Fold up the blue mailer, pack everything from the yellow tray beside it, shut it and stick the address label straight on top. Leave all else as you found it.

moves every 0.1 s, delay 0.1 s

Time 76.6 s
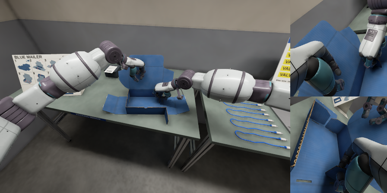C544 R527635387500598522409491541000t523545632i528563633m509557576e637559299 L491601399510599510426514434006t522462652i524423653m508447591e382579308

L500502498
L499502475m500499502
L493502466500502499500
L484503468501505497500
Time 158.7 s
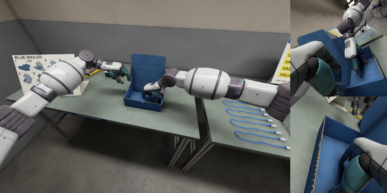C544 R508639386500600501416499555052t522508653i522607654m509554593e623565309 L468609402547588503412547495017t522468653i523417654m509446593e377585302

L524503516
L520502517i499498501
R499516499i501509500 L517503517
L513502517
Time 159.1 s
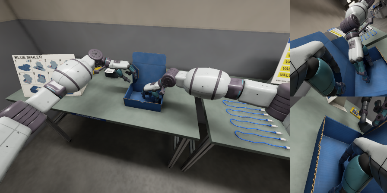C544 R508639386500600501416499555053t521508653i522607654m509554593e623565309 L479609407547588502412547495017t522468653i522415655m509446593e386585308

L510502517i500499499m500499501
L508502516
L506502514i500500499
Ri501510500 L503502509
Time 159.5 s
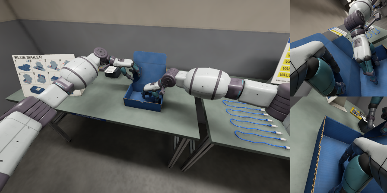C544 R508639386500600501416499555053t521507653i521608655m509554593e623565309 L484609413547588503412547495018t522468653i523415655m509446593e393584313

L499502501
L496502490500500502500
Rt500501500i501504499 L494501482499500504500i500500501e478498489
Rt500506500i500496500m500500498 L494501479499500504500e475496487
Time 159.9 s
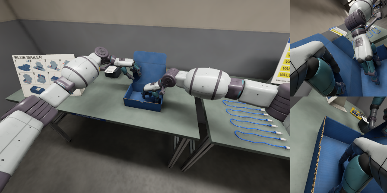C544 R508639386499600501416499555053t521507653i521608655m509554593e623565309 L484609412546589503411546496018t522468653i523415654m509445593e392584313

Rt501512500i501490500m500499496 L494500479499500504500i500501500m499500499
Rt501514500i501488500 L493501479499499504500
Rt501508500i502493500m500500496 L492501479499499504500
Rt500504500i501496500m500500496 L491501478499499505500
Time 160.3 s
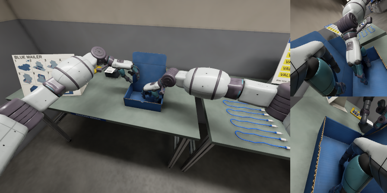C544 R508639386500600501416499554047t521512653i520605655m509554589e623565309 L481608400539592503408539494017t522468653i523416655m508445593e380582305

R502514499t500501500i501499500m500500496 L490501479499499505500m501500500
R501508499t500499500i501500501m500500496 L490501479499499505500
R501501500t501509499i502490500m500501498 L488500480498496505500e478490485
R500492500t501520498i503479499 L484497485498490505500e474485482
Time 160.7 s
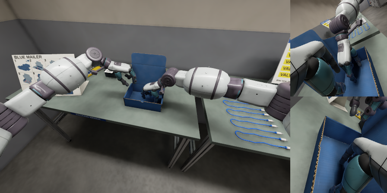C544 R508638386500600500416500554047t521513653i520606654m509554584e623565309 L476608390532595504406532491017t522468653i523416655m509445593e370579298

R499481498t502530496i504468496m500501498 L479495489498485506500
R498469495t502531493i504469493m500501497e502482502 L478493489498484505500
R499464491t499492501i499505501m500499503e505480501 L479493488498484505500
R500464487t499486504i498512504m500499511e508481498 L479494489498483505500
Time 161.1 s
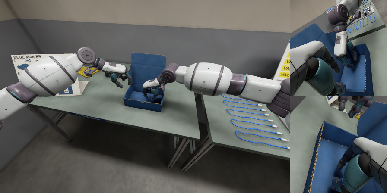C544 R508629384502600499416502554000t523544648i525571650m509555582e624558309 L467606385522597507407523470017t522468653i523416655m509445593e359572289

R503467484t498486505i498511505e511484495 L482497492498486505500
R507467482t500501501e513483492 L490497496500493503500
R515474480t500511498i501491498m500501500
R528481480t500504500i500498500m500501500 L501501500500500500500
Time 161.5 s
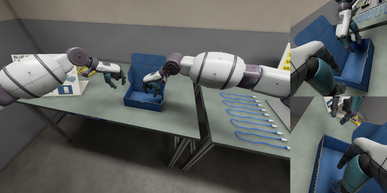C544 R509615378502600499416502554020t522529653i523585655m509554593e628553307 L460604382516598508412518455017t522468653i523416655m509445593e354568285

R539490479
R545494479m500500501
R546494479i500501500e533493464
R546493480499501500500e531492463
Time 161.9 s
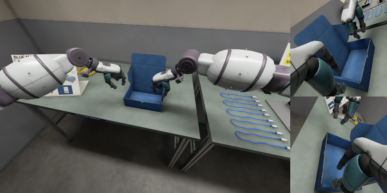C544 R527609367502600500416502554016t521533653i523583655m509555593e645549290 L460604382516598508412518455017t522468653i523416655m509445593e354568284

R544490481499504500500e530492461
R543486482499509501500e529491459
R543480483500512501500e527489457
R543479482500514500500e525490456
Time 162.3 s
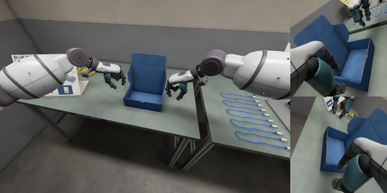C544 R543604360501600499420501560016t521533653i523583655m509555593e655546277 L460604382516598508412518455017t522468653i523416655m509445593e354568284

R542478483500515500500e522490456
R542479483500515501500e520491454
R535481486500512501500
R519491492499506500500
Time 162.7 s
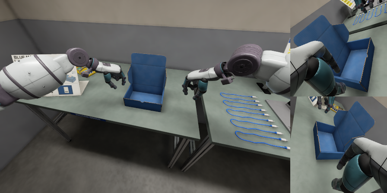C544 R564594352499600501437499578016t521533653i523583655m509555593e667541253 L460604382516598508412518455017t522468653i523416655m509445593e354569285

R504499498499502499500
R499502502
hold
hold
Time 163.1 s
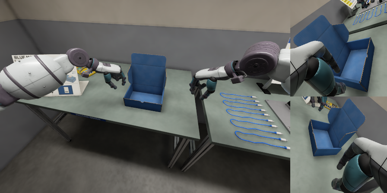C544 R567593351500600500440500580016t521533653i523583655m509555593e667541252 L461604382516598508412518455017t522468653i523416655m509445593e354569284

hold
R500500498 L501499498
R500500498 L500500497
R500500498
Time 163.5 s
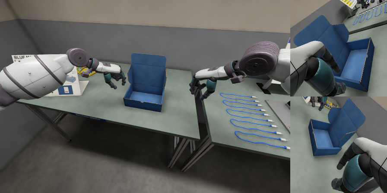C544 R567593350500600500440500580016t521533653i523583655m509555593e667541252 L461604382516598508412518455017t522468653i523416655m509445593e354569285

hold
R500500500 L500500500
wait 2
L500500500
L499499499499500501500
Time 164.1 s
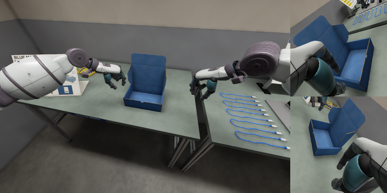C544 R567593350500600500440500580016t521533653i523583655m509555593e667541252 L461604381516598508412518455017t522468653i523416655m509445593e354568284

L497497498499499502500e497492500
L495496497500498502500e494486498
L493495495500498502500e493484496
L492493493499498503500e492483495
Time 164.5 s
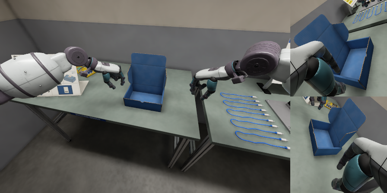C544 R567592350500600500440500580016t521533653i523583655m509555593e667541251 L458602380512599508413515453017t522468653i523416655m509445593e352563283

L490493492498497503500e491480494
L488493492498496504500e490476493
L486492491499495504500e490474491
L484493490499495503500e489475488
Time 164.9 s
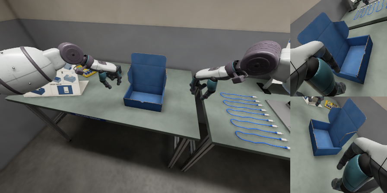C544 R567592350500600500440500580016t521533653i523583655m509555593e667541251 L453599376506600507415509448017t522468653i523416655m509445593e348553280

L482493489498495503500e489476487
L482493488498494503500e489477485
L482494488498493502500e489478483
L483495488498494502500e491480485
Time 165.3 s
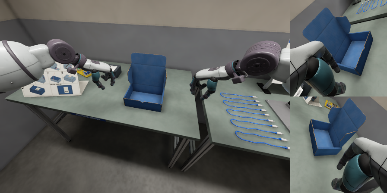C544 R567592350500600500440500580016t521533653i523583655m509555593e667541251 L446596372503600505419505441017t522468653i523416655m509445593e344546275

L483496488497494502500e492483486
L484495488498494501500e492485484
L486496489498494501500e492487484
L487498490498495500500e495489488
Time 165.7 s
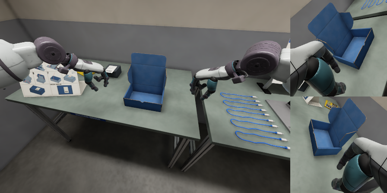C544 R567592350500600500440500580016t521533653i523583655m509555593e667541251 L439594366500600502425502434017t522468653i523416655m509445593e340538268

L490499492498496500500e495492489
L493499494499497500500e497494492
L495499496e497495493
L497500498500499500500
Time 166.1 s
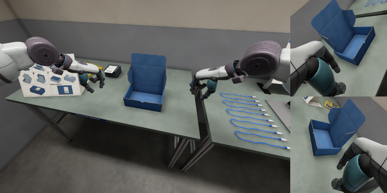C544 R567592350500600500440500580016t521533653i523583655m509555593e667541252 L435594363500600500429500429017t522468653i523416655m509445593e338534263

L499500499
hold
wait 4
L499500501
hold
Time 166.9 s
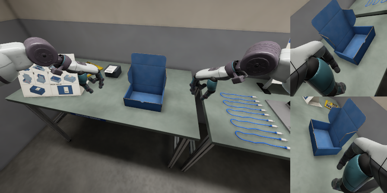C544 R567592350500600500440500580016t521533653i523583655m509555593e667541252 L434594363500600500430500429017t522468653i523416655m509445593e337534262

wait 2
Lt500501500i500497500m500500501
Lt499511502i500487502m499499514
Lt500526502i502473502m498488538
Lt500537500i505463500m496454556
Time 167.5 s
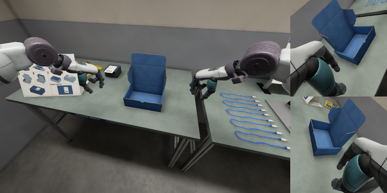C544 R567592350500600500440500580016t521533653i523583655m509555593e667541252 L434594363500600500430500429027t521474654i523408656m508446601e337534262

Lt501534497i505468497m497429546
Lt500522497i505481497m499437523
hold
Lt500504499m501488499
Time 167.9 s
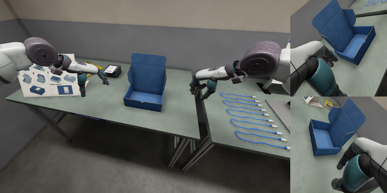C544 R567592350500600500440500580016t521533653i523583655m509555593e667541252 L434594363500600500430500429117t521512652i529372654m505376655e337534262

hold
hold
B500502499
B500504497
B499505496
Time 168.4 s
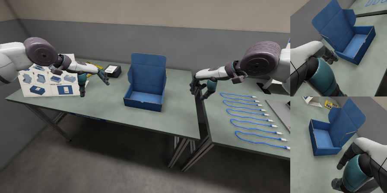C544 R567592350500600500440500580016t521533653i523583655m509555593e666541251 L434594363500600500430500429119t521514652i529373654m506370654e337534262

B499507495
B499509494
B499511492
B499513491
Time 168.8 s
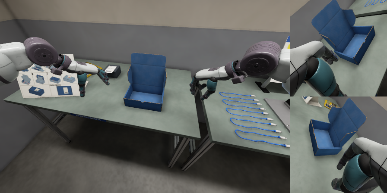C544 R567592350500600500440500580016t521533653i523583655m509555593e666541251 L434594363500600500430500429119t521514652i529373654m506370654e336534263

B499514490
B499516489
B498518487
B498519486
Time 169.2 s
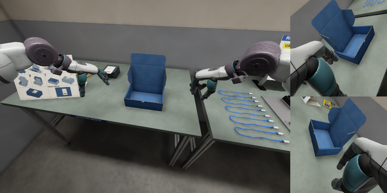C544 R567592350500600500440500580016t521533653i523583655m509555593e667541251 L434594363500600500430500429119t521514652i529373654m506370654e337534262

B498520485
B498522484
B498524483
B498526482
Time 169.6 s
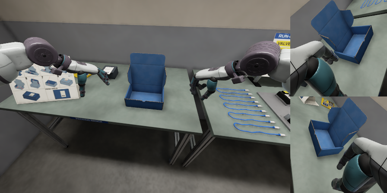C544 R567592350500600500440500580016t521533653i523583655m509555593e667541252 L434594363500600500430500429119t521514652i529373654m506370654e337534262

B498527481
B498528480
B498529479
R500500500 B498531478
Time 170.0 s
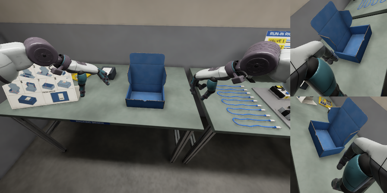C544 R567592350500600500440500580016t521533653i523583655m509555593e667541252 L434594363500600500430500429119t521514652i529373654m506370654e337534262

B498532477
B497533477
B497534476
B497535475
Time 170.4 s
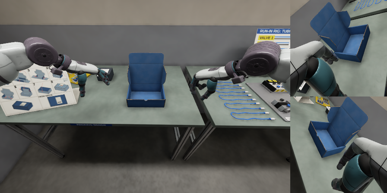C544 R567592350500600500440500580016t521533653i523583655m509555593e666541250 L434594363500600500430500429119t521514652i529373654m506370654e336534263

B498536474
B498537474
B497537473
B497538473
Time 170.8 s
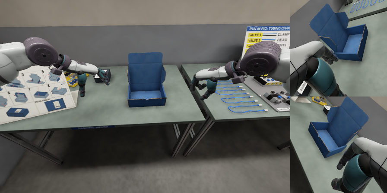C544 R567592350500600500440500580016t521533653i523583655m509555593e667541252 L434594363500600500430500429119t521514652i529373654m506370654e337534262

B497539472
B497540472
B497540472
B497540472
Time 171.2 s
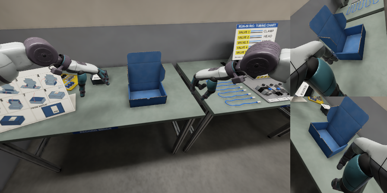C544 R567592350500600500440500580016t521533653i523583655m509555593e665541250 L434594363500600500430500429119t521514652i529373654m506370654e335534264

B497540471
B497540470
B497541471
B497541471
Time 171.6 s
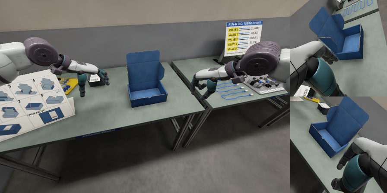C544 R567592350500600500440500580016t521533653i523583655m509555593e665541250 L434594363500600500430500429119t521514652i529373654m506370654e335534264

B498541471
B498541471
B497540471
B497540471
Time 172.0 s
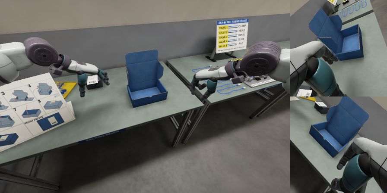C544 R567592350500600500440500580016t521533653i523583655m509555593e667541252 L434594363500600500430500429119t521514652i529373654m506370654e337534262

B497540472
B497539472
B497539472
B497538473
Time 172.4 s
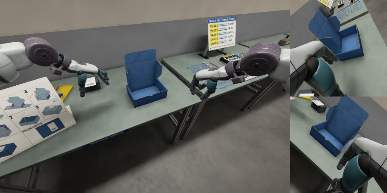C544 R567592350500600500440500580016t521533653i523583655m509555593e666541250 L434594363500600500430500429119t521514652i529373654m506370654e336534264

B497537474
B497537474
B498536474
B498535475
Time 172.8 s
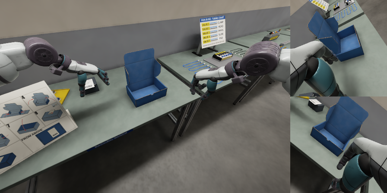C544 R567592350500600500440500580016t521533653i523583655m509555593e667541252 L434594363500600500430500429119t521514652i529373654m506370654e337534262

B497534476
B497533476
B498532477
B498530478
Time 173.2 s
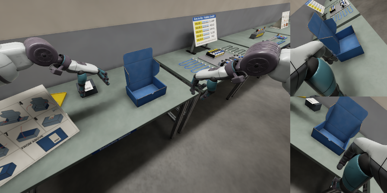C544 R567592350500600500440500580016t521533653i523583655m509555593e667541251 L434594363500600500430500429119t521514652i529373654m506370654e337534262

B498529479
B498528480
B498527481
B498525482
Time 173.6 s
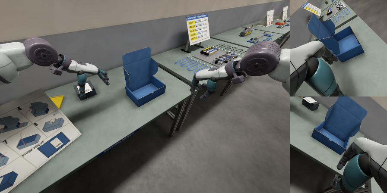C544 R567592350500600500440500580016t521533653i523583655m509555593e667541251 L434594363500600500430500429119t521514652i529373654m506370654e337534262

B498524483
B498522484
B498520486
B498519487
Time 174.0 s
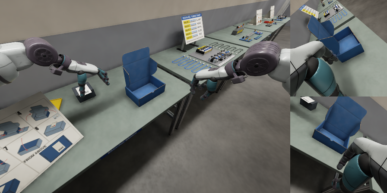C544 R567592350500600500440500580016t521533653i523583655m509555593e667541252 L434594363500600500430500429119t521514652i529373654m506370654e337534262

B498518488
B499516488
B499514490
B499512491
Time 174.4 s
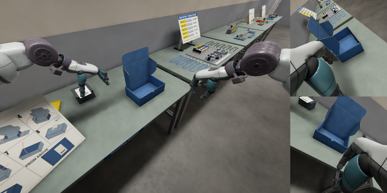C544 R567592350500600500440500580016t521533653i523583655m509555593e667541251 L434594363500600500430500429119t521514652i529373654m506370654e337534263

B499510492
B499509494
B499507495
B499505496
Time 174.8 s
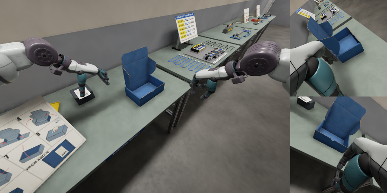C544 R567592350500600500440500580016t521533653i523583655m509555593e667541251 L434594363500600500430500429119t521514652i529373654m506370654e337534262

B500503498
hold
hold
hold
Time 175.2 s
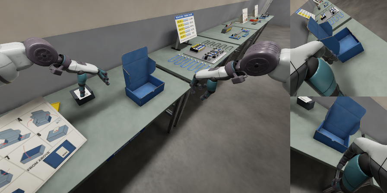C544 R567592350500600500440500580016t521533653i523583655m509555593e667541252 L434594363500600500430500429119t521514652i529373654m506370654e337534262

hold
hold
L480501502500503500500t500499500i501500500m500501500
L460503505500507500500t500496501i500504500m500505500
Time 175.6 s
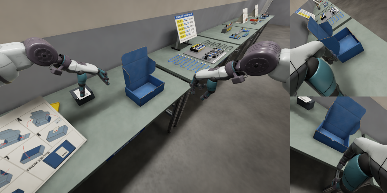C544 R567592350500600500440500580016t521533653i523583655m509555593e667541252 L434594363500600500430500429119t521514652i529373654m506370654e337534262

L452504505500508500500t500493501i500507500m500508500
L452503505500508500500t500490501i500508499m500511500
L453503505499508500500t500489500m500511500e496501489
L454503504499508500500t500489500i500506499m500511500e497500491
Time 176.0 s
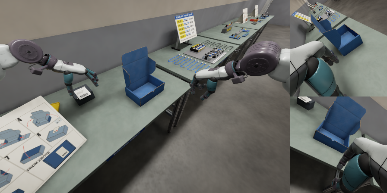C544 R567592350500600500440500580016t521533653i523583655m509555593e667541252 L413595365500600501421501439103t522505653i530383655m506380654e334536253

L455504501500508501500t500489500i500507500m500511500e497502490
L456507498500508501500t500489500i500510500m500511500
L457510493500507500500t500494500i500506500m500505500
L458513488499507500500t500495500i500505500m500505500
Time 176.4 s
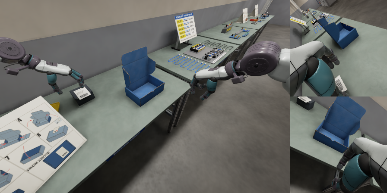C544 R567592350500600500440500580016t521533653i523583655m509555593e667541252 L395597366500600501415501448081t522493653i530390654m506392654e332538250

L459513483499507501500t500498500m500501500
L461515481500506501500t500490500i500507500m500504500
L461516480500506501500t500498500i500502500m500501500
L461515480499506500500t500494500i500504500m500503500
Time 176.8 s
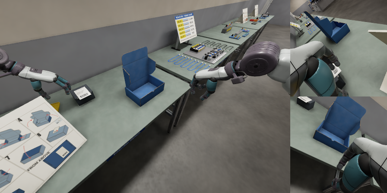C544 R567593350500600500440500580016t521533653i523583655m509555593e667541252 L375604358500600501409501458068t522485653i530397654m506396654e330540240

L460516480499506500500t500503500i500499500m499500500
L461516480499507501500m499500500
L461516480499507501500m500499500
L464515482500506501500
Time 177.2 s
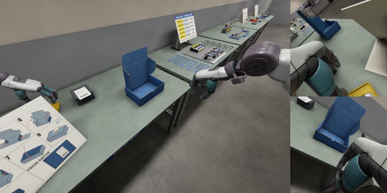C544 R567593350500600500440500580016t521533653i523583655m509555593e667541252 L358611349500600500406501467068t522486653i530398654m505397654e329541234

L478509489
L492503496499501500500t500501500
hold
hold
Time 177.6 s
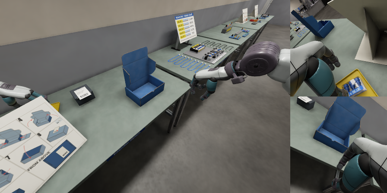C544 R567593350500600500440500580016t521533653i523583655m509555593e667541252 L350614345501600500404501471069t522487653i530397654m506397654e329542233

hold
hold
hold
hold
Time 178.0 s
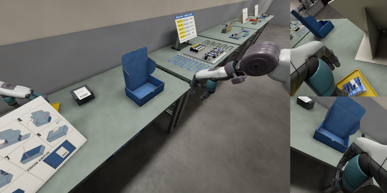C544 R567593350500600500440500580016t521533653i523583655m509555593e667541252 L350614345500600500404500471070t522487653i530397654m506397654e329542233

R500500501
hold
hold
hold
L498517498
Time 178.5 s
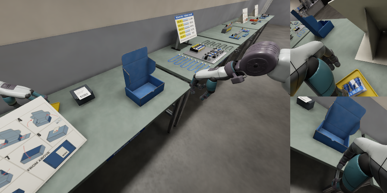C544 R567593350500600500440500580016t521533653i523583655m509555593e667541252 L350614345500600500404500471070t522487653i530397654m506397654e329542233

L497534497
L496542497
L497539498e500501506
L498531498e501500507
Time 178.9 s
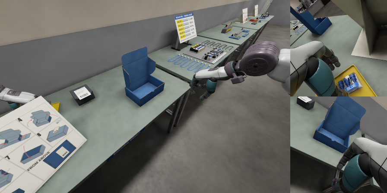C544 R567593350500600500440500580016t521533653i523583655m509555593e667541252 L349626344501600500404500471070t522487653i530397654m506397654e329543234

L500523500e501501506
L500519499e501503504
L500517499
L500510500
